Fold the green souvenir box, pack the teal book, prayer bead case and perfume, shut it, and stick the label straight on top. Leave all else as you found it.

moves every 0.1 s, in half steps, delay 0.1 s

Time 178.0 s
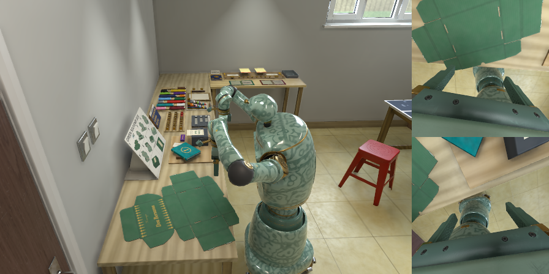C530 R527702604500600499512501599110e542663672 L515699514500600500511500599110e531653444

hold
R502494499 L502494499e511484500
R504480499e510478499 L504480501e522462501
R506462500501500502500e518460498 L506462500501500502500e522450503
R506448500e522448496 L506448500e520446503
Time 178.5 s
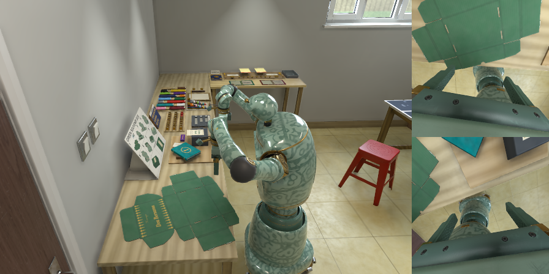C530 R527699604500600499512501599110e543661672 L515696514500600500511500599110e533650445

R503446501e522446496 L504446499e518446504
R500450500e520448495 L499450498e515450505
R500454500e520448495 L500452500e513452506
R500458500e518454496 L500460500e510454505
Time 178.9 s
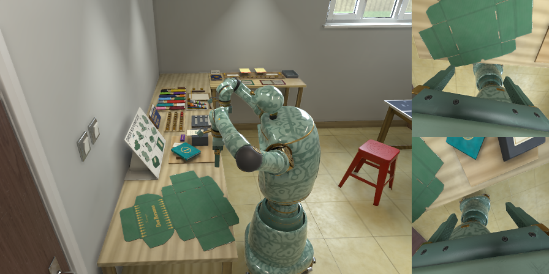C530 R527688604499600500512500599110e547650671 L515685514500600501511499599110e537638445

R500458500e516454496 L500460500e510454505
R498460501e516454496 L498460501e510454505
R498470501e514458497 L498468501500500500500e508458504
R498486501e508476497 Le503474503
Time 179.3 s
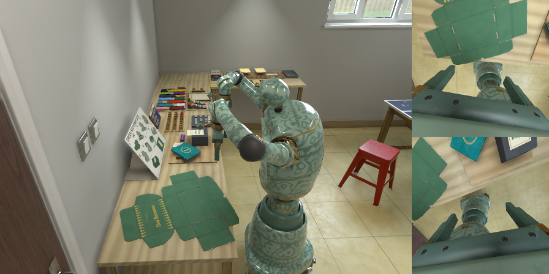C530 R527679604499600500512501599110e551640670 L515676514500600501511499599110e540628446

Re503494501 L498498501
hold
L500496500500500500500
R502496499500500500500
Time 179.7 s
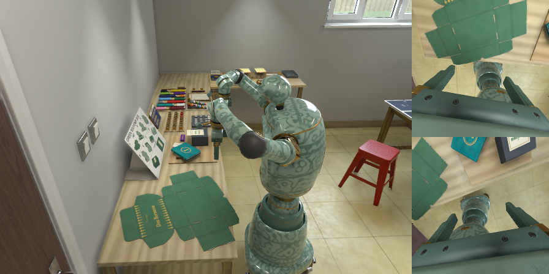C530 R527679604499600500512501599110e552637670 L514676514500600500511500599110e540625447

hold
B500500505
L500500500 B502500517
B504500532
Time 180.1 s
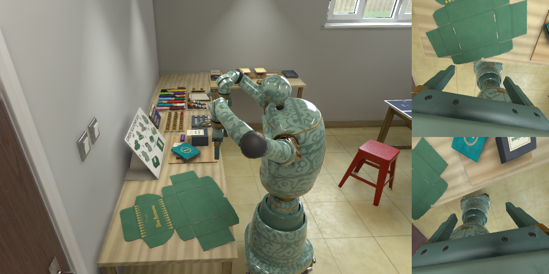C530 R526679603500600499511501599110e551637669 L515675513500600500510500599110e540625446

B505500545
B506500557
B507501566
B508501572
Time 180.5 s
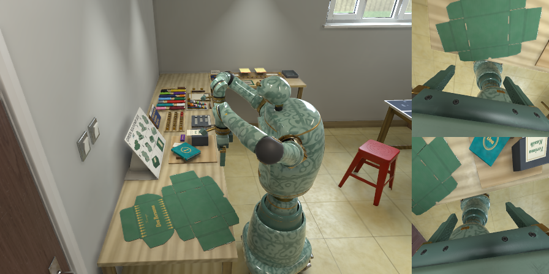C530 R517679590500600499497501600110e535637661 L520675499500600500496500600110e552625438

B508501573
B508500572
B507500567
B506500559
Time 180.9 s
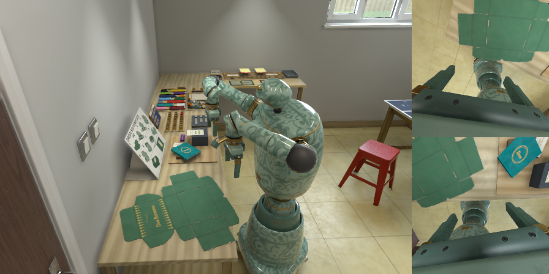C530 R508679568500600499476500597110e511637641 L530675480500600501475499597110e575625427

B505501548
B504501535
B503500520
hold
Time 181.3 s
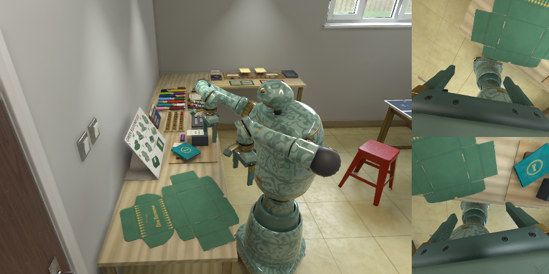C530 R505679554500600500463500593110e497637624 L538675469500600501462499593110e592625422

hold
hold
hold
hold
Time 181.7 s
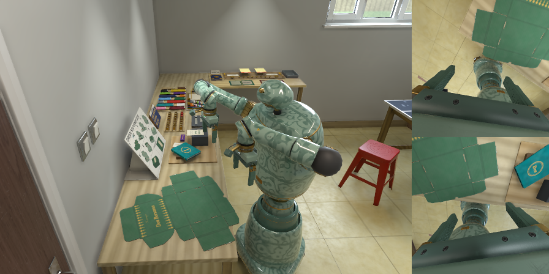C530 R505679554500600499463501593110e496637623 L538675469500600500462500592110e593625422

hold
hold
hold
R504500499499502498500
R509502495496504495500
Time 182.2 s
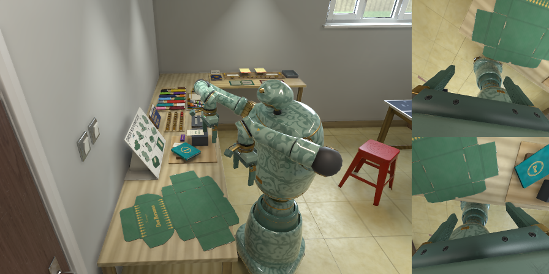C530 R505679554500600499463501593110e496637623 L538675469500600500462500592110e593625422

R513504489495506491500e498504501
R520506484491510486500e501502502
R528508477489514483500e499504503
R535508475487520477500e498508501
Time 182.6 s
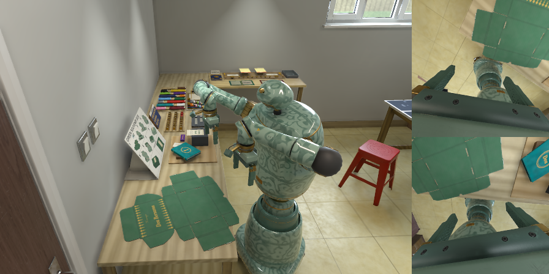C530 R509680551508600494469508595110e495638623 L538675469500600500462500592110e593625422

R542506468485524471500e498510505
R549502463485528463500e498512505
R553494458484534457500e496516508
R556486450484542450500e495520504
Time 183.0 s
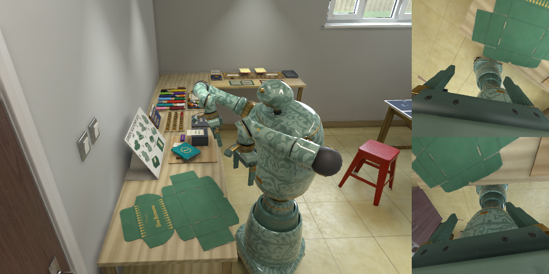C530 R518681544528594482490522597110e495639624 L538675469500600500462500592110e593625422

R559476445487548441500e496520506
R558464441490554431500e494522508
R549452436494560424500e494524508
R535440432497566416500e497524510
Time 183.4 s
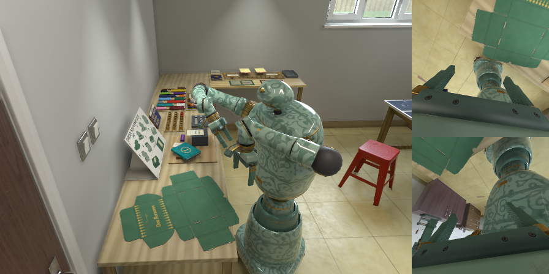C530 R530675532555573460536523590110e494643624 L538675469500600500462500592110e593625422

R517430428505570407500e497522510
R493424428510572399500e497524510
R469426430516574390500e498526511
R440434432519574381500e498526513
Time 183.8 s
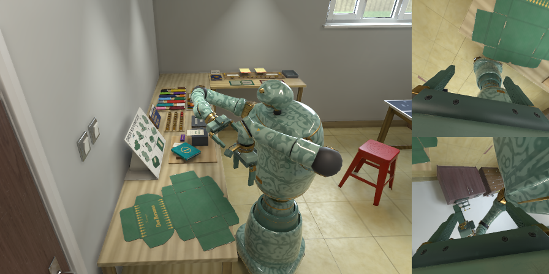C530 R532660517564533431577476560110e493647625 L538675469500600500462500592110e593625422

R412452438523574375500e498530511
R388476449526574372500e498534511
R369504462527574367500e500528511
R360536478529574367500
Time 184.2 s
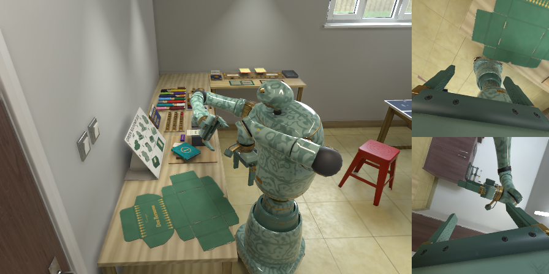C530 R512652504534501406540409513110e493652627 L538675469500600500462500592110e593625422

R360570495529574367500
R369598515527576369500e500530513
R385624535528576375500
R407640555528578382500
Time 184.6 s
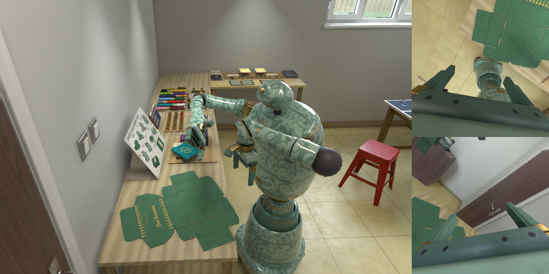C530 R484668504486513402447415496110e493658629 L538675469500600500462500592110e593625422

R436652572530578387500
R463654586531576397500
R487648594533574408500
R508636599536572417500e501514504
